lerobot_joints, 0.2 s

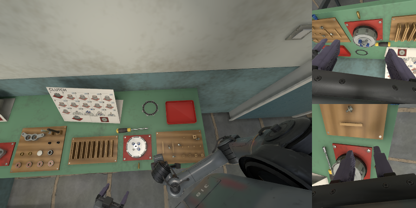R joints -2 15 -82 93 70 -77 -51, 186 -47 910, 20 -14 -97, -88 41 -24, 40. L joints -43 46 -8 124 -36 -26 19, 211 205 1010, 27 -48 -83, 85 53 -2, 94. Torso joints 697. Base. Head -39 69. Camera 203 -35 1804, 28 -23 -93, -64 -77 0
{"right_j1.pos": -2.0, "right_j2.pos": 14.7, "right_j3.pos": -82.0, "right_j4.pos": 93.5, "right_j5.pos": 70.1, "right_j6.pos": -76.8, "right_j7.pos": -51.1, "right_grip.pos": 42, "left_j1.pos": -42.8, "left_j2.pos": 46.4, "left_j3.pos": -8.1, "left_j4.pos": 124.4, "left_j5.pos": -35.6, "left_j6.pos": -25.8, "left_j7.pos": 19.0, "left_grip.pos": 100, "t1.pos": 696.6, "forward.pos": 0.0, "left.pos": 0.0, "turn_left.pos": 0.0, "pan.pos": -39.5, "tilt.pos": 68.8}

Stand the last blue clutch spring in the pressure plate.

{"right_j1.pos": -11.2, "right_j2.pos": 14.9, "right_j3.pos": -73.0, "right_j4.pos": 95.9, "right_j5.pos": 68.1, "right_j6.pos": -71.2, "right_j7.pos": -40.1, "right_grip.pos": 42, "left_j1.pos": -42.9, "left_j2.pos": 46.4, "left_j3.pos": -8.1, "left_j4.pos": 124.4, "left_j5.pos": -35.5, "left_j6.pos": -25.9, "left_j7.pos": 18.9, "left_grip.pos": 100, "t1.pos": 696.6, "forward.pos": 0.0, "left.pos": 0.0, "turn_left.pos": 0.0, "pan.pos": -39.5, "tilt.pos": 68.8}
